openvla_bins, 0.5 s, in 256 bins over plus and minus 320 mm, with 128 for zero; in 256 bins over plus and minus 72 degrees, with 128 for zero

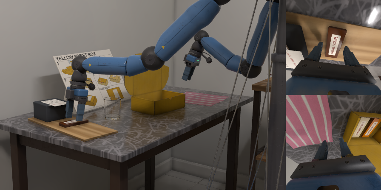R 230 -91 2273, -32 91 25, -45 9 -89, 40. L -293 92 1844, -14 99 8, 68 15 -71, 68. Base. Camera 1271, 1 -98 -21

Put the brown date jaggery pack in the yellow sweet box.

128 128 128 128 128 128 108 128 134 129 128 128 128 129 128 128 128
